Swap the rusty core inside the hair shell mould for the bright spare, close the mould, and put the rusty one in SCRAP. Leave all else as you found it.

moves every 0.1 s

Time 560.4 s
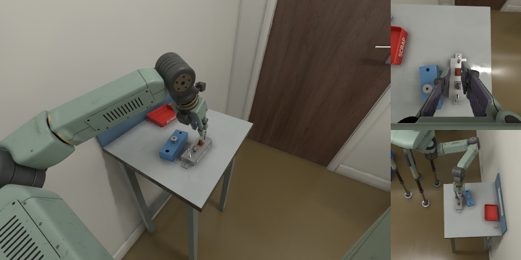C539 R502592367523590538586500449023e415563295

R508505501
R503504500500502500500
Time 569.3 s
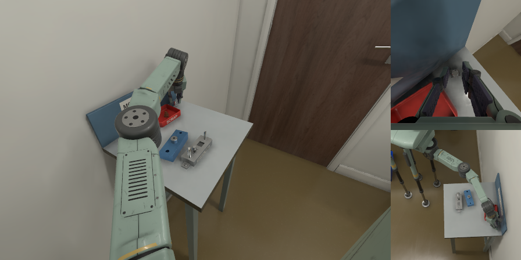C539 R472608445486590541595500532028e465567332

R499503501
R499501501
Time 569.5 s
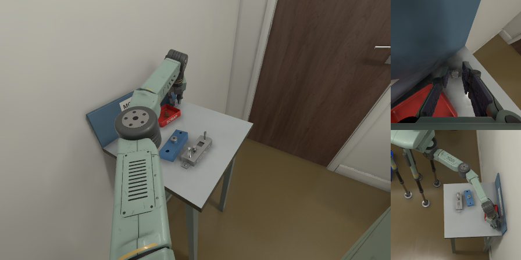C539 R472608445486590541595500531028e465568332

R500501500
R500501500
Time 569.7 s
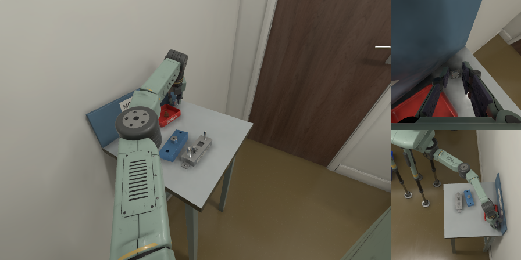C539 R472609446486590541595500531028e465568332

hold
R500500500500500500482
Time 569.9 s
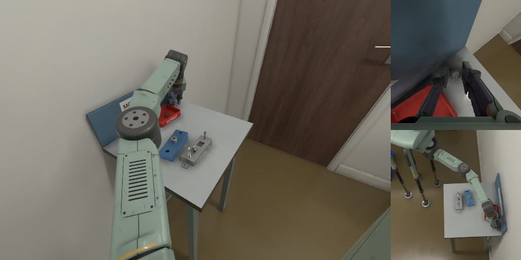C539 R472609446486590541595500531028e465568332

hold
hold
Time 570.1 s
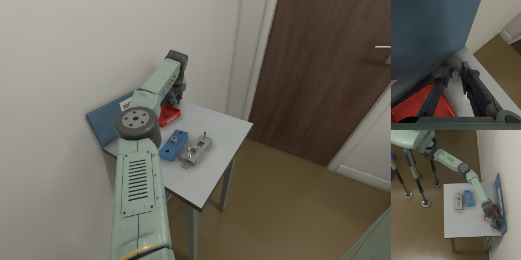C539 R472609446486590541595500531021e465568332

hold
hold
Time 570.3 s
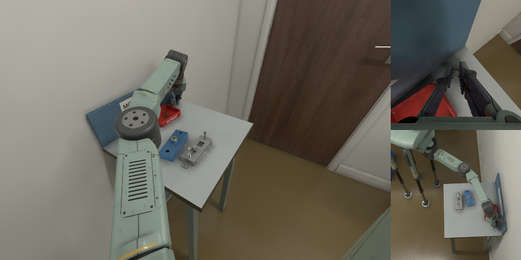C539 R472609445486590541595500531015e465568332

hold
R500500500500500500494
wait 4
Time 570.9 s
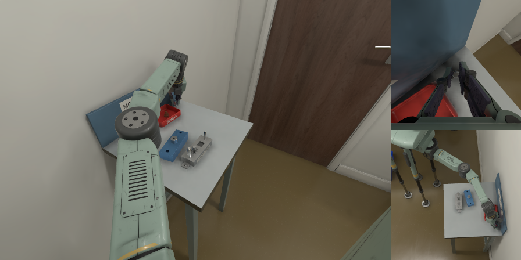C539 R472609445486590541595500531015e465568332

R500492500
R501483498500499499500
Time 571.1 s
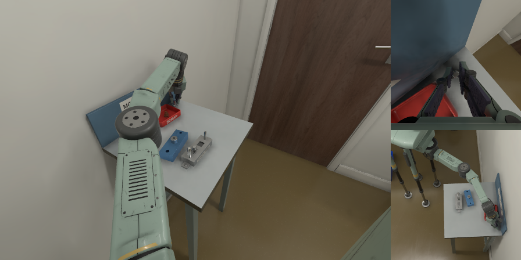C539 R472607445486590541595500532015e465568332

R503471491500497499500
R507464482500494498500
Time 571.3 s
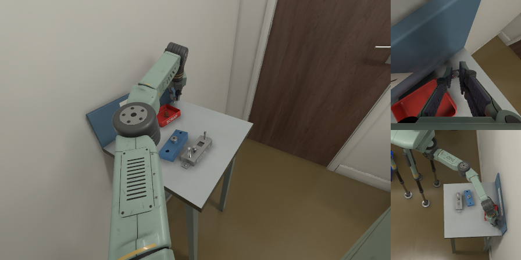C539 R473600443486590541594499534015e464565331

R512470469500493497500
R517480457500493497500
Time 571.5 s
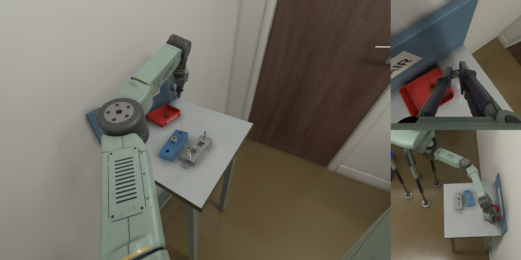C539 R476594436485590541592497539015e459560329

R518487449499492497500
R520490447498492497500
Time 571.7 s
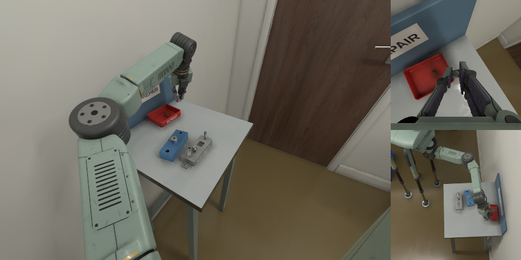C539 R479591425485590540589495544015e450557324

R522492445498492496500
R521494445499492496500
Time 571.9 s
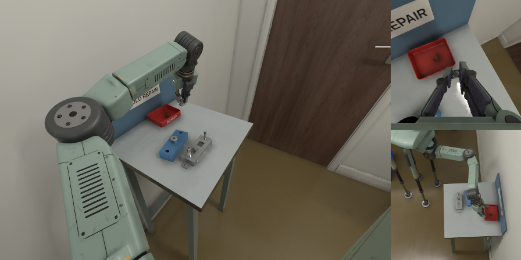C539 R484590414485591539587493549015e443555319

R521496446499492497500e479495483
R521497446498492497500e484495486
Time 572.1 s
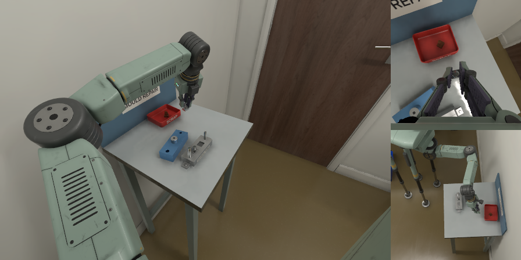C539 R489589402484591539584491554015e438553315

R522499445498492497500
R521500445499492497500
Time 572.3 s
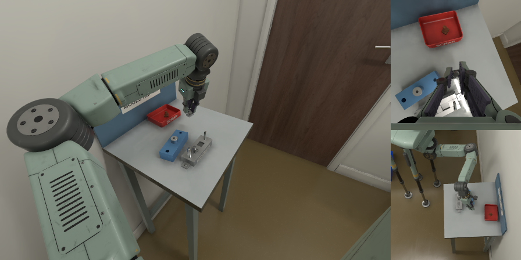C539 R493589391484591538580490559015e435552312

R521501445499491497500
R521502446499491496500
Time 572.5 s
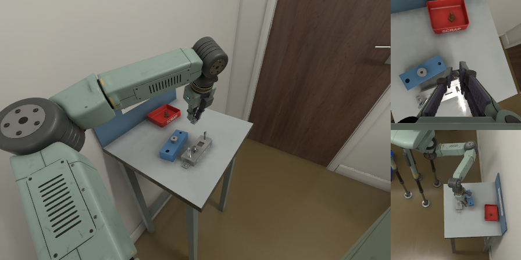C539 R497589380483592537576488564015e433550309

R518508455498493497500
R514515464498494497500
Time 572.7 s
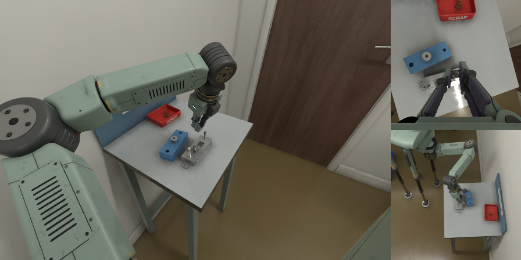C539 R501591371483592535573487567015e432549307

R509520480499496498500
R504521492
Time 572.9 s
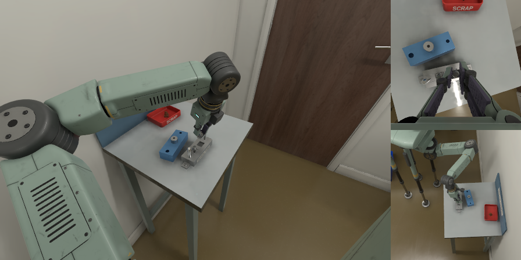C539 R502595367484592535571486569015e431549307

R501516499
R500511500e498509503
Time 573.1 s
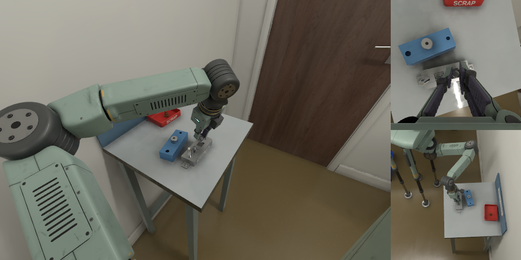C539 R502598367484592535571487569015e431551307

R500506500
hold
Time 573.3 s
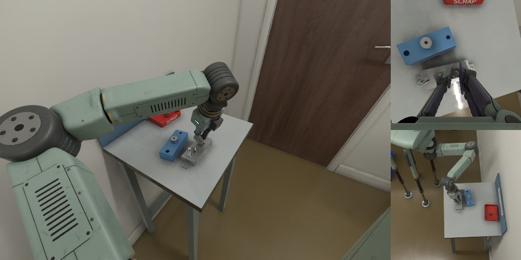C539 R502600367484592534571487569015e430553308

R500501500
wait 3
R501501500
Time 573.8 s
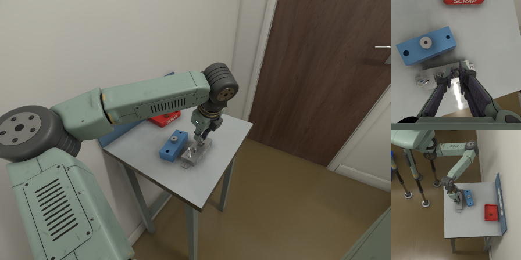C539 R502600367484592535571486569015e430553308

R501503500
R501505500
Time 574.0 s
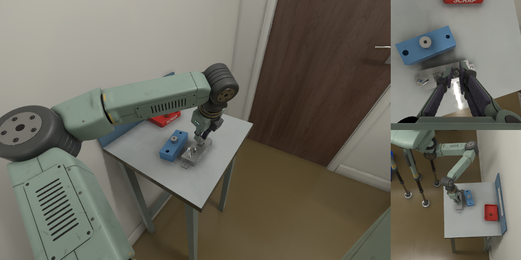C539 R502600367484592535571486569015e430553308

R500505500
R499505500
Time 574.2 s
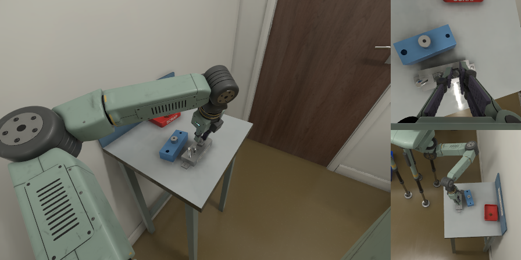C539 R502601367484592535571486569015e430554308

R499504500
R498502499
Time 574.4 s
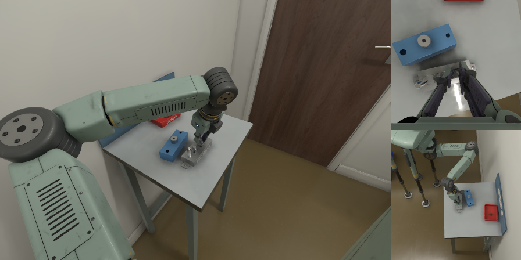C539 R502602367484592535571486569015e430554308

R497500499
R496500499500500501500
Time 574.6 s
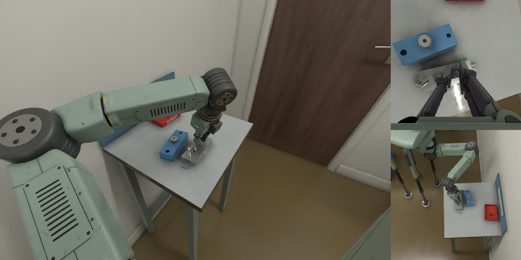C539 R501603367484592535571486569015e429554308

R498502500499500502500
R499503500498499504500
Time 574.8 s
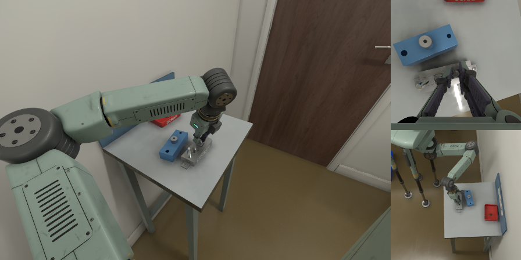C539 R501603367483592535571487569015e430554308

R501504500498499507500
R502504500498499509500
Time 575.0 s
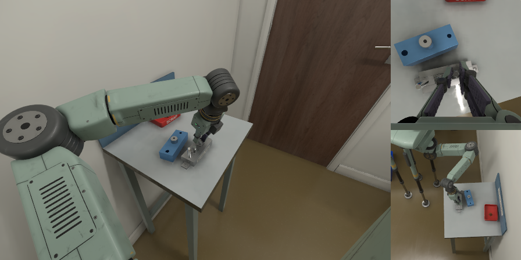C539 R502603367479592533571491570015e432553310

R502503500498499509500
R502502500498499507500
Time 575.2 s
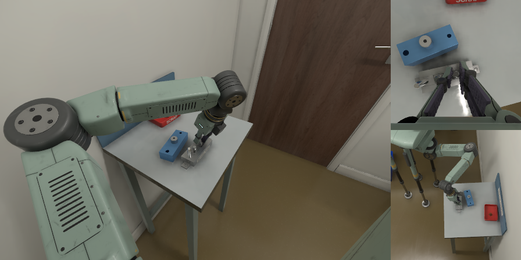C539 R502604367473591532571496571015e436551312

R502503500499499504500
R502502500499499502500
